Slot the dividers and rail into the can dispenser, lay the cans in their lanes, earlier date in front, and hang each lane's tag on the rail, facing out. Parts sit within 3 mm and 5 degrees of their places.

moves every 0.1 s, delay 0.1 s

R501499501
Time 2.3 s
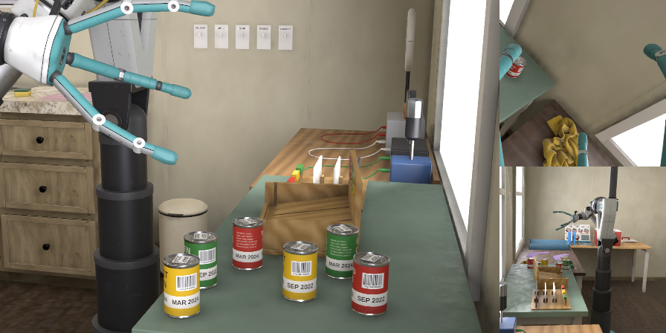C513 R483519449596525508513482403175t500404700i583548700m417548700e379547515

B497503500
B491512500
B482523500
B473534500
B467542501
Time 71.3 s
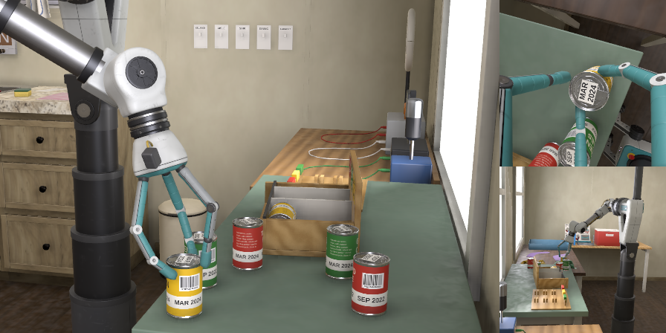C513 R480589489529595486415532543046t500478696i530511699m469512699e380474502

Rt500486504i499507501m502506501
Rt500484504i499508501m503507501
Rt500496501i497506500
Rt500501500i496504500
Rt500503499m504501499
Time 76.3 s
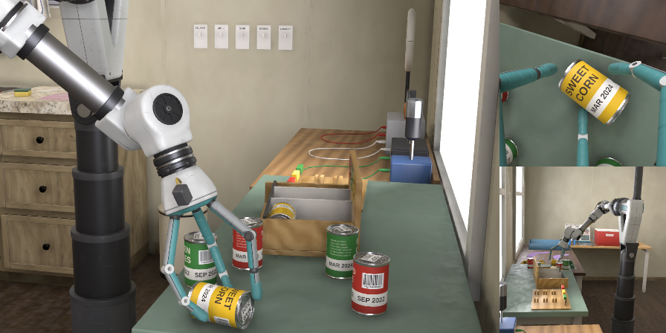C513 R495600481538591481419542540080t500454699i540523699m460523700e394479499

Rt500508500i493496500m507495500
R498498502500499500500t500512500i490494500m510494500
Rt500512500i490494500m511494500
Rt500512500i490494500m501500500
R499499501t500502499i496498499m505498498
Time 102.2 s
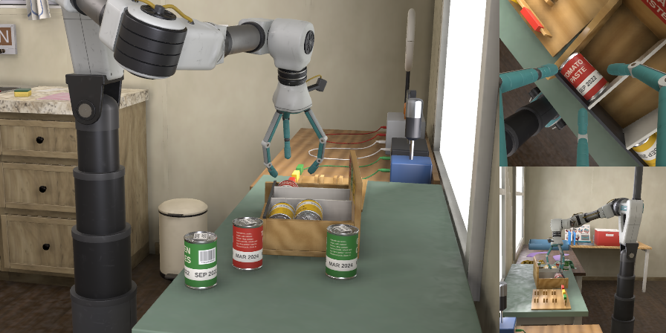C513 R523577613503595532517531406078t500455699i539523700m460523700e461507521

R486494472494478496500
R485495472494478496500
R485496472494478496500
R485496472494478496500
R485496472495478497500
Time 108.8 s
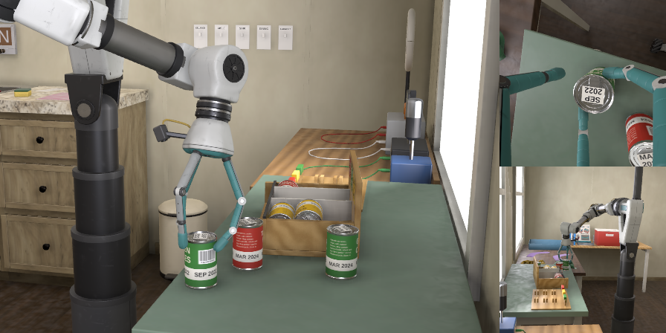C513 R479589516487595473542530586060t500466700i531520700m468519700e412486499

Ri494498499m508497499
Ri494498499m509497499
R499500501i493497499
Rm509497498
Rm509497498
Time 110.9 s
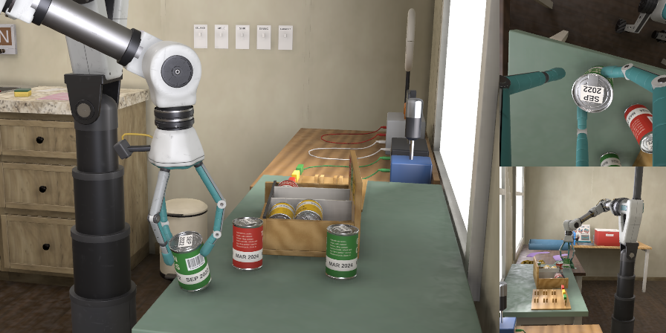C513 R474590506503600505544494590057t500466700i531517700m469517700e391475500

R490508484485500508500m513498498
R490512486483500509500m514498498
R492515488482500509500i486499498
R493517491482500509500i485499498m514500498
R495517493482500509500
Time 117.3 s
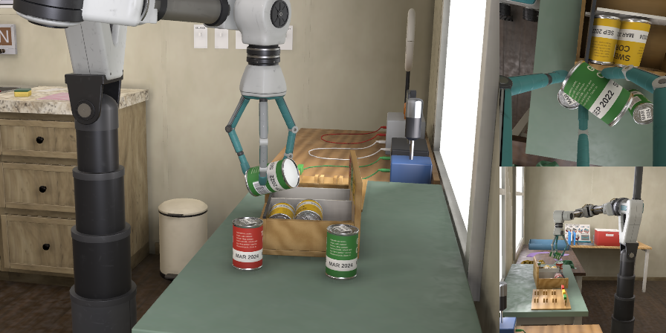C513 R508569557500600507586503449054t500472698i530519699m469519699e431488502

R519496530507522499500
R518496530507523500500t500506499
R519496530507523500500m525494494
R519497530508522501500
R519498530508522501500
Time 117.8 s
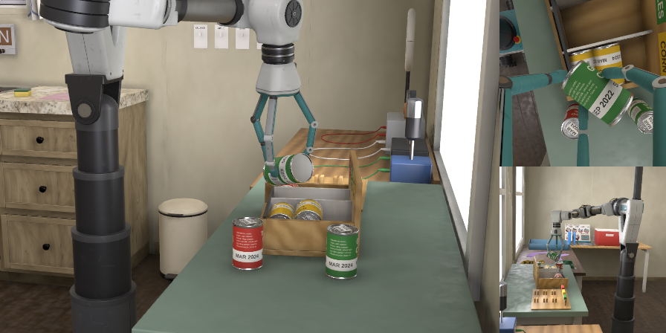C513 R517568570504598517564510424054t500472698i530519699m469519699e439491505

R519498530508522502500
R519499530508522502500t500505499i475493493
R519501530508522502500
R518503529508522503500i474494493
R518505529508521503500
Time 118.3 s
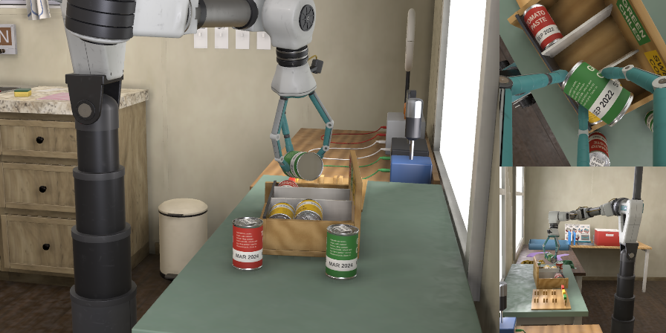C513 R526568584508596527534522409054t500472698i530519699m469519699e447495509

R518509528509521504500
R516513526509521504500e511511509
R511515519508518503500
R506515511506514503500
R502510505
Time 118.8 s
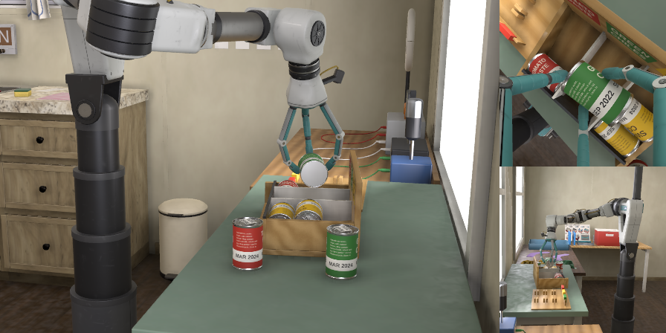C513 R534572595512593536502536407054t500472698i530519699m469519699e453500513

R500504503
hold
Rm526494493
Ri475493493
R499499501499501500500
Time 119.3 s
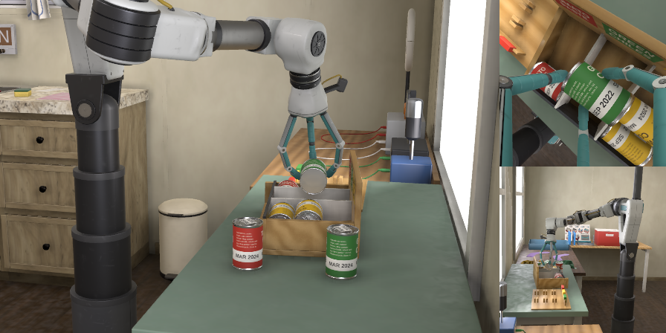C513 R535575597513592538496539408054t500472698i530519699m469519699e452502514

R502504502498501500500
R504510503497501500500
R505515503
R504518502
R503519500501500500500
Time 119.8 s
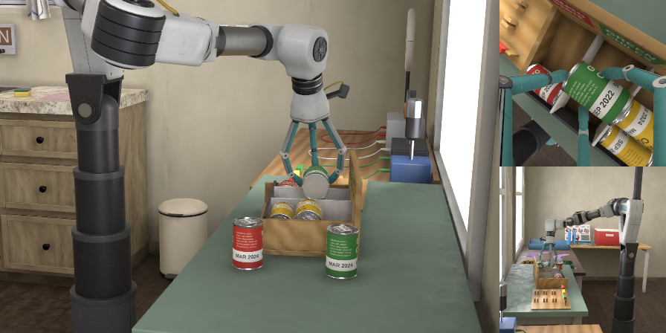C513 R536580597513593535495536407054t500472698i530519699m469519699e454503515

R503519499502500500500
R501517499503500499500
R500514499504500499500
R499508500
hold
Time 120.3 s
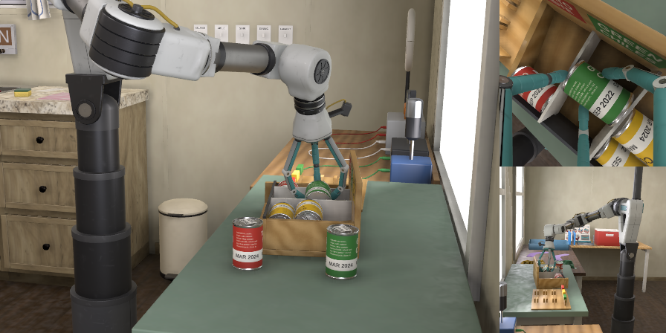C513 R537588597514591539495540409054t500472698i530519699m469519699e453507516

R500499501
hold
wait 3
R499498503t500502500i487496498m513497498
Rt500499500i500500501m500500501
R499497504i501501500m499500500
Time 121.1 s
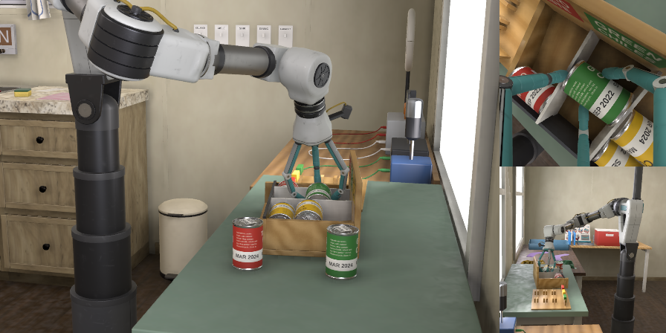C513 R537588597514591540495541409055t500472698i530519699m469519699e453508516

Rt500498500i501501500m499501500
Rt500498500i502501499m499501499
R498499502t500497500i503501500m498502500
R494499502t500489501i506503500m494503500
R488499503i504501500
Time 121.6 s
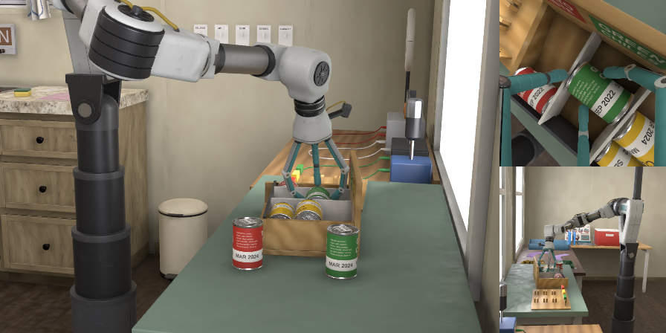C513 R537588598514591540495541409061t500469699i533521699m467521699e453508516

R484499503t500492501i502500500m496501500
R482499503t500497500
R482499503
R482499503
R482499503
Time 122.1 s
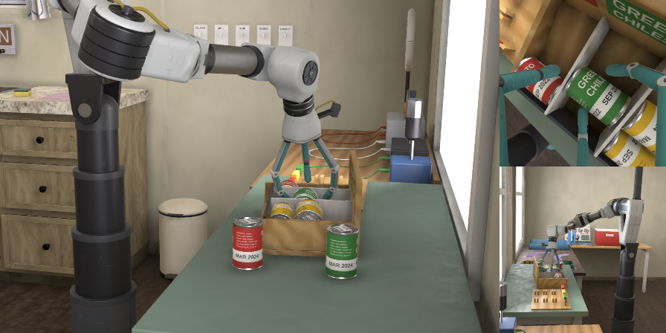C513 R531588598514591540495541409074t500458699i537521699m461523700e449508514

R484498503
R489498502
R494499502
hold
hold
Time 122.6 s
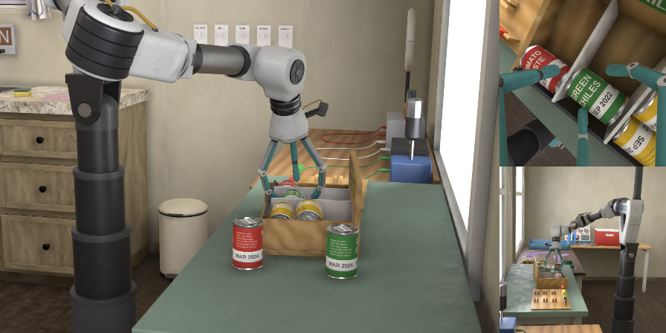C513 R526588599514591540495541409074t500458699i537521699m462523700e446508512

hold
hold
R499488502m498500500e499491496
R499476502500499500500t500497500i503501500m495501500
R500468500499496498500m496501500
R500469498497492497500m499500500
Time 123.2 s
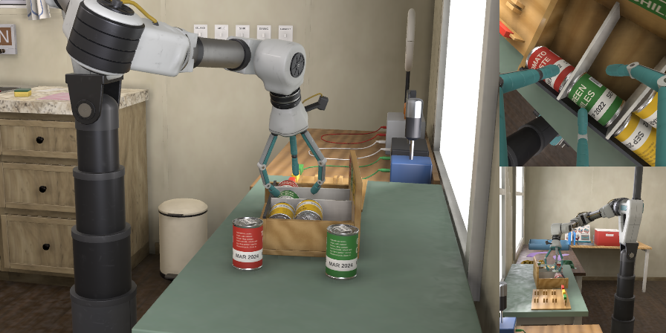C513 R526583599514591540496541409077t500456699i538522699m459523699e446506512

R501475494494486495500m502500500
R502482490492482493500
R503488487491479493500
R503492485491478493500
R504493485491477493500
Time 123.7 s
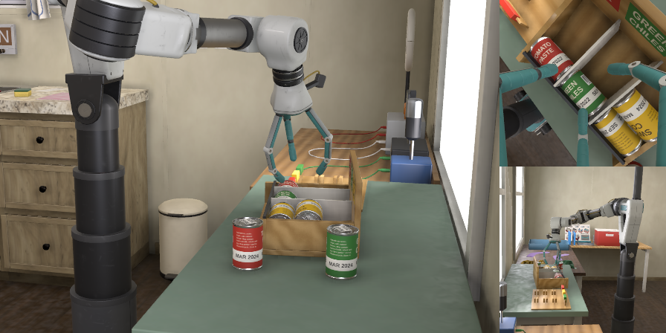C513 R527575594513593534521531407078t500455699i539522699m460523699e447500511

R504494484491477493500
R504495484491477494500
R503496484491477494500
R503497484492477495500
R503496484492477495500e501490498
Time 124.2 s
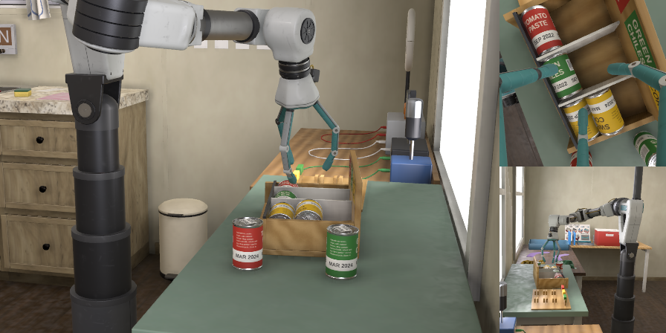C513 R529573586512596526555516418078t500455699i539522699m460523699e448498510

R503496483491477496500
R503497484491477496500
R503497484491477496500
R503498484492477496500
R504497483492477497500
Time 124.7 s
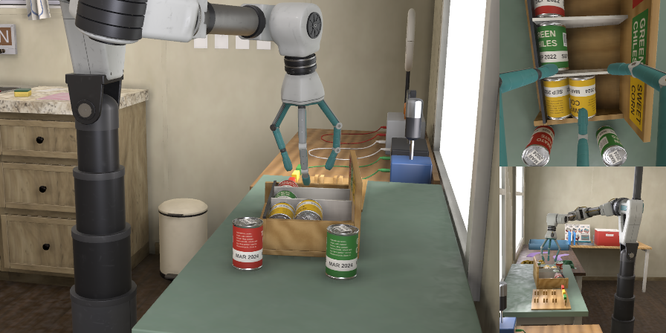C513 R530572578510598518581502441078t500455699i539522699m460523699e450494510

R504498484492476498500
R504498484491476498500
R503499484491476498500
R503498483491476498500
R503498483492476499500
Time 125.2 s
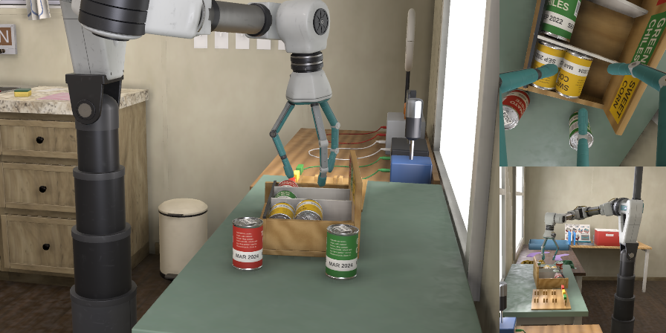C513 R532572569509599509597493475078t500455699i539522699m460523699e451493510

R503498484492476500500
R503499484492477500500e502494500
R504499484492477500500e503492500
R504498484492476500500e502494500
R503499484492476501500
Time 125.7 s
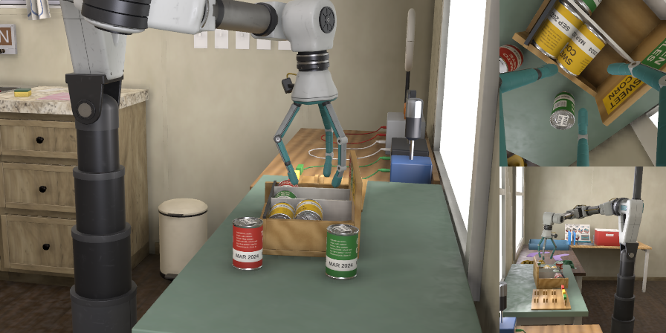C513 R534572561508600500599492512078t500455699i539522699m460523699e452491511

R503499484492476502500
R503499484492476502500
R504499484492476502500
R503499483492476503500
R503500483493477504500
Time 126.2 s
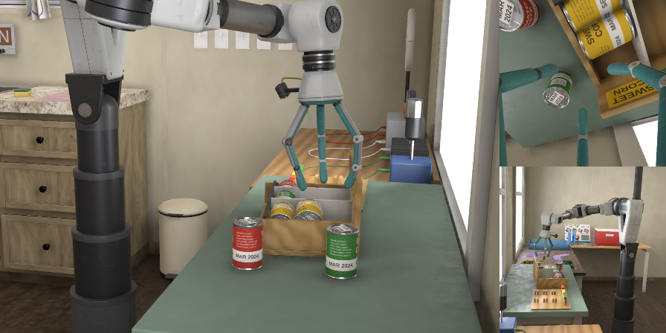C513 R536572553507599491588498548078t500455699i539522699m460523699e453489511

R503500484493477504500
R504500485493476504500
R503500484492476504500
R503500484493476505500e503496501
R503501484493477505500e503496501
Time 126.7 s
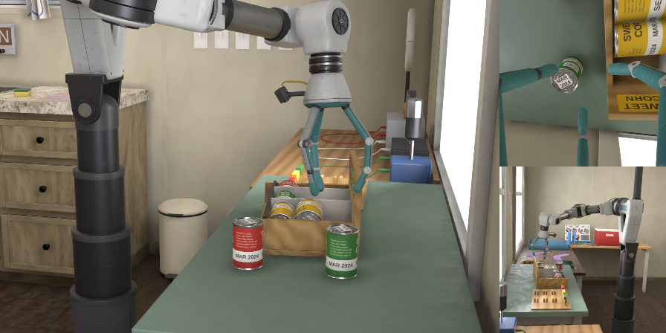C513 R538573544506598483565510576078t500455699i539522699m460523699e455488512

R504501484493477506500e505495502
R504501484493477506500
R503502484493477506500
R503503484493477507500
R503504484493477507500
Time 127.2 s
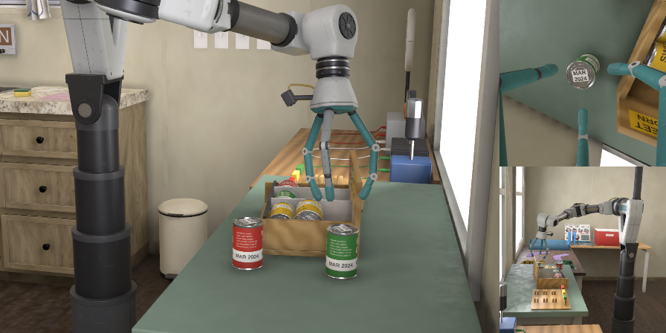C513 R540574536504597475533523592078t500455699i539522699m460523699e457487513

R504505485493477508500
R503506487493478508500
R501508490494481507500
R500507494496485505500
R499505498497491503500
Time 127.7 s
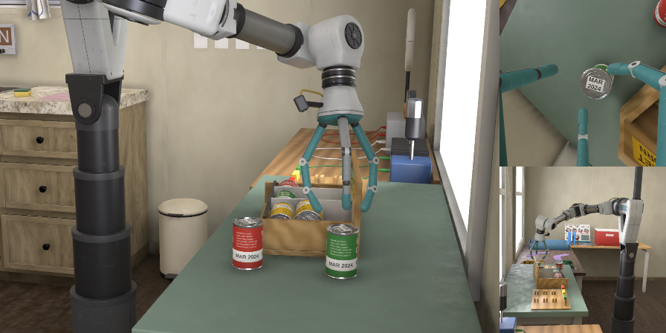C513 R542577529503594466498534594078t500455699i539522699m460523699e459487514

hold
hold
R500499501500500500500
R499499501
hold
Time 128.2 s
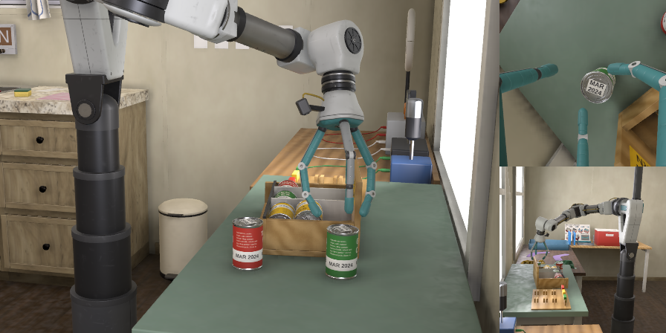C513 R542578528503594465492535593078t500455699i539522699m460523699e459488515

R499500502
R500510501
R501521501
R500528500e503511504
R499527501e503510504
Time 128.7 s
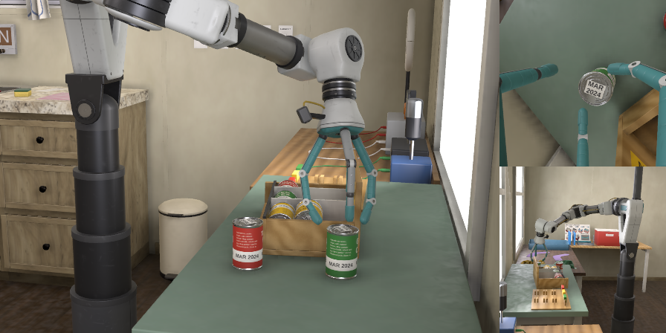C513 R542583528503594465492535593078t500455699i539522699m460523699e460489515

R499517501e503506503
hold
hold
R499499501t500503500i497499500m502498500
Rt500508500i493496500m507496500
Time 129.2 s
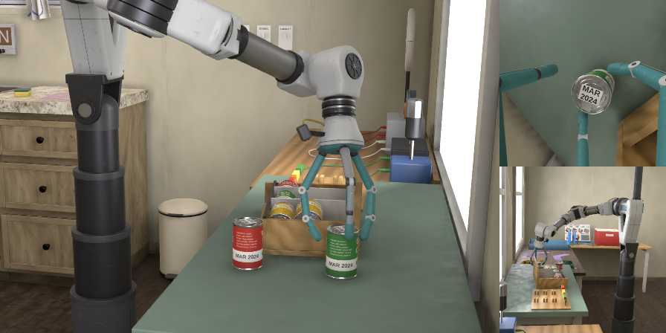C513 R542589528503594465493535593078t500455699i539522699m460523699e461491516

Rt500501500i499500500m501499500
Rt500509498i488493498m512493498
Rt500502500i498499500m502499500
Rt500504500i496498500m500500501
Rt500504500i493496499m508496499
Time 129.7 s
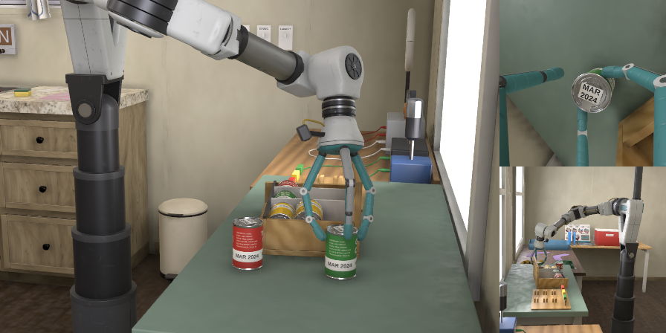C513 R542589528503594465493535593062t500464699i532518699m467519699e461491516

Rt500518496i476487494m525486494
Rt500529492i463479487m539478486
Rt500521494i466483488m535482488
Rt500487504i499506501m502505501
Rt500484505i499507501m502506501
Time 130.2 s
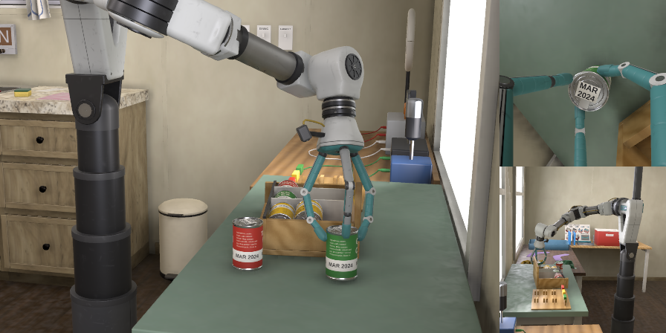C513 R542589528503594465493535593046t500478696i530512699m469512699e461492516

Rt500483505i499508501m502507501
Rt500496501i497506501m504504500
Rt500502499i496504500
Rt500504499i496502500
Ri496500499m505500499
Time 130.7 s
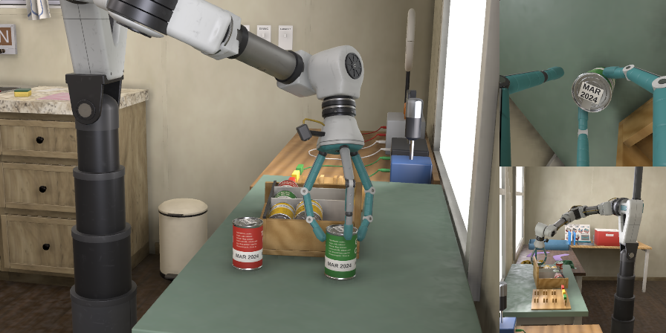C513 R542589528503594465493535593061t500464700i532520700m468519700e461491516

Ri495499499m506500499
R498497499503499500500
R497495497507499501500i495498499m507499499
R498493492514500501500i494498499
R499493488519500501500i494497499
R501495486522500501500i493497499m507498499
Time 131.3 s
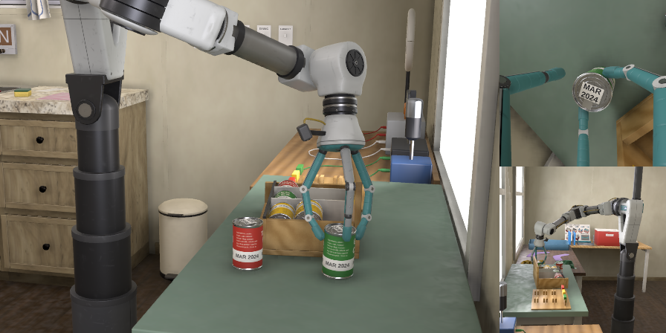C513 R542588527502597475492525596060t500466700i532520700m469519700e459491515

R501498485522500501500i492496498m508497498
R501500485521500501500m508497498
R500502484518500501500m508497498
R500502483i491498498m508497498
R501502483503500500500m509497498
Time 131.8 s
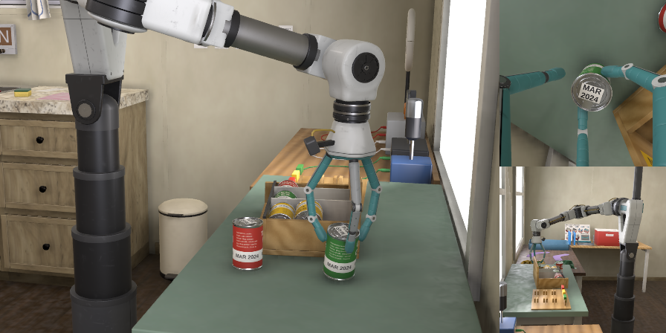C513 R542589522499600506491494599058t500466700i532517700m469518700e454490512

R501502482495500499500
R500503482489500499500i490498499
R499507481484500499500
R500510482481500499500i489498499m510499499e505501503
R500514485480500499500i489499499
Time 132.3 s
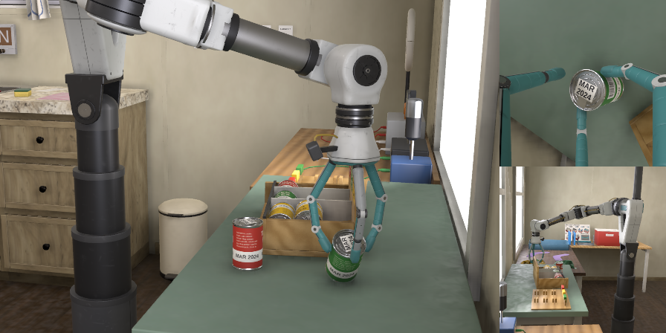C513 R543591512501600495491505599057t500466700i531516699m469515699e454491512

R500516488480500499500i489500499
R500516491480500499500i488500499m511500499
R500515493482500498500m511500499
R500512497485500498500i488499498m512500499
R499509499488500499500t500498500i491501498m510501499
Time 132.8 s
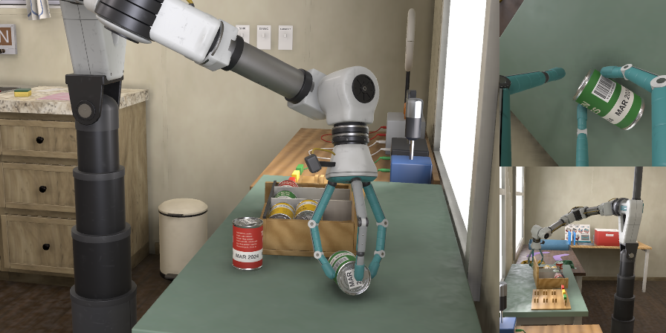C513 R544598505503594467492533594058t500466700i531517700m469517700e457493514

R499503500t500492499i496504498m504504498
Rt500488500i501506499m499506499
R499500498t500491500i503507499m497507499
R499499499i504506499m497506499
Ri504504500m495502500
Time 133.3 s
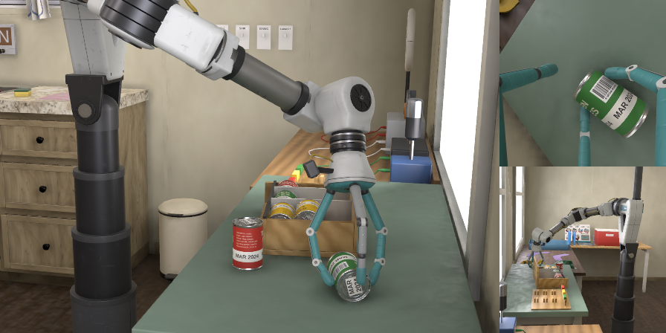C513 R544600503503591460492540591073t500454700i533524699m467524699e459495516

Ri505500501m494499501
R498498508499500499500i505498501m495498501
R498499516
R497500522498500500500m499499500
R498500523
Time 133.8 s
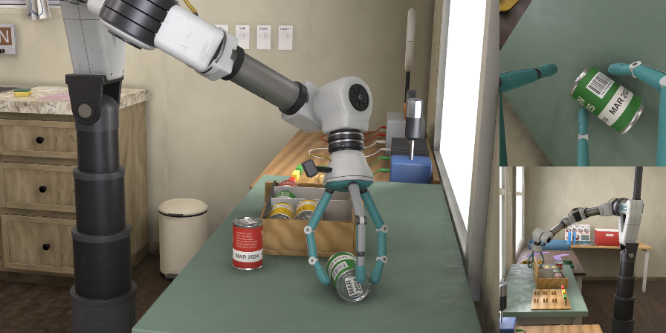C513 R544600506504591459492541591080t500454700i540523699m460524700e459496516

R498499516
R499499509
hold
hold
hold
R498498500500499499500
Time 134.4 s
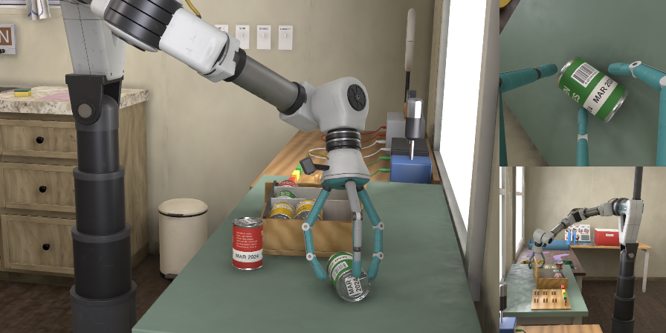C513 R543600511503591458492542590080t500454700i540523699m460523700e460497517

R497497499t500503500i498498500m502499500
Rt500509500i493496500m507496500
R498498500500499500500t500512500i490494500m510494500
Rt500512500i490494500m510494500
Rt500513500i490494500m511494500
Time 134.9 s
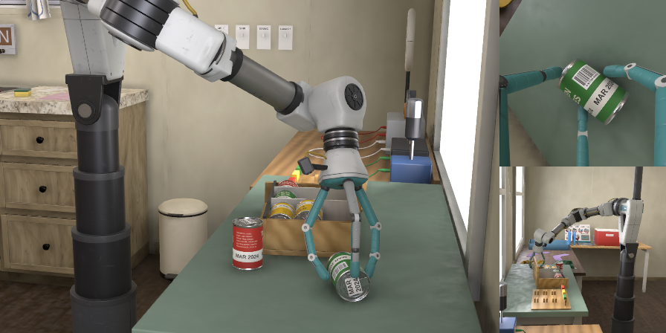C513 R543600510505591458491542590062t500464700i532519699m467519700e459496516

Rt500503499i497498499m504498499
Rt500508497i488494497m512494497
Rt500513496i479489494m520489494
Rt500516496i477488494m522488494
Ri477489494m522489494
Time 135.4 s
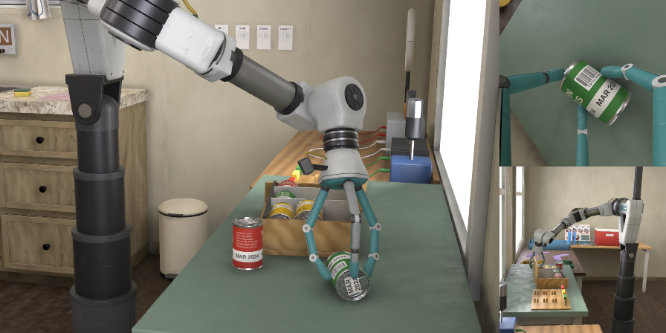C513 R543600510504591458491542590056t500468699i531517699m469517699e459496516

hold
Rt500514497
Ri477490494
hold
R499497501
R499486501m523490494
R499472502499501499500
R499454505500502499500e494480492
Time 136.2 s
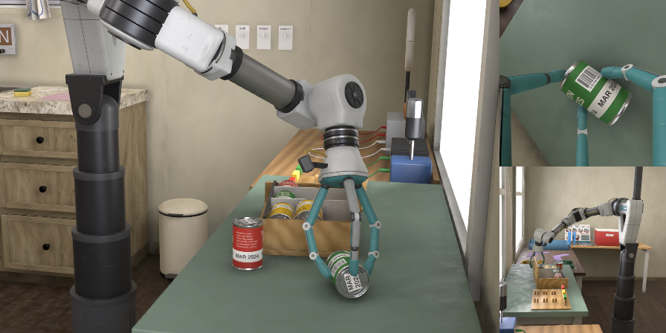C513 R543598510504591458491542590054t500470698i530517699m469517699e459496516

R498442509500503499500t500511498i476489494m524490494e495475492
R498435517500503498500
R496437526500504498500
R495445538501504498500i476490494m524491494
R494454548501504499500
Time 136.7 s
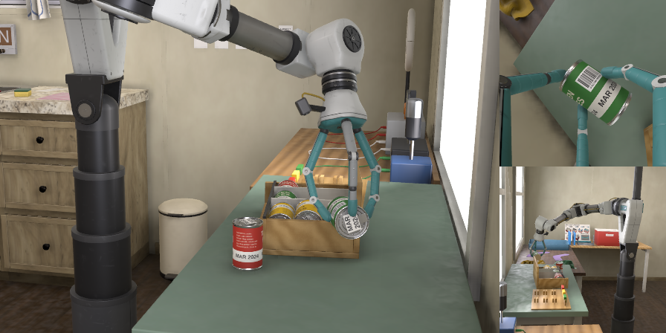C513 R542573517505591458496542591054t500470698i530517699m469517699e456486512

R494467557501504499500
R494478563500503499500i476491494m524491494e520494512
R493490566500503498500e523499515
R493497567500504498500e524502517
R491505567501504498500e526508520
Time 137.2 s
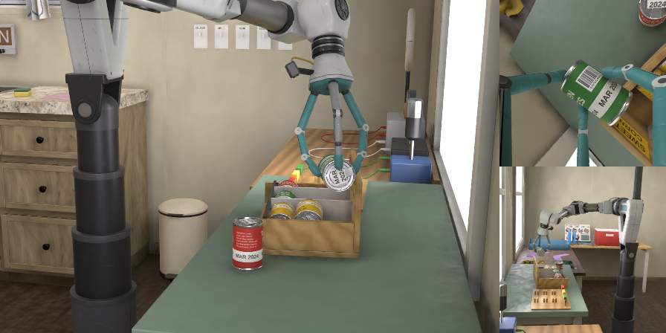C513 R539562542506591459502541591054t500471698i530518699m470518699e462482516

R492508567501504499500i476492494m524492494e528509523
R492511567501503499500
R493511566501503498500
R492514566501504498500
R492517563501504498500
